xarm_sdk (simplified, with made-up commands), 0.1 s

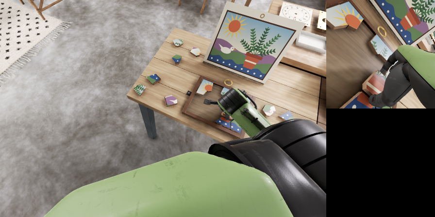R 303 -389 39, -26 -14 -96, 69 -72 -8, 34, tips 15 13 124, 15 78 125, 7 45 63, -10 43 56. Base. Head -17 64. Camera 109 -19 681, 42 -13 -90, -30 -95 0
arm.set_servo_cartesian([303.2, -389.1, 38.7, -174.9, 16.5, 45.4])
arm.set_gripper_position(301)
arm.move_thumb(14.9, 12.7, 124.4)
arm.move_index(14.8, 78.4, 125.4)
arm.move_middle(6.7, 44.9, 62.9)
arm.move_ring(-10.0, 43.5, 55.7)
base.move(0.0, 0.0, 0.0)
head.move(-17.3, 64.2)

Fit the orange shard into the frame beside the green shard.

arm.set_servo_cartesian([302.2, -389.1, 38.5, -174.8, 16.4, 45.5])
arm.set_gripper_position(163)
arm.move_thumb(15.9, 25.7, 123.2)
arm.move_index(15.8, 66.1, 124.1)
arm.move_middle(6.7, 45.0, 62.8)
arm.move_ring(-9.9, 43.5, 55.7)
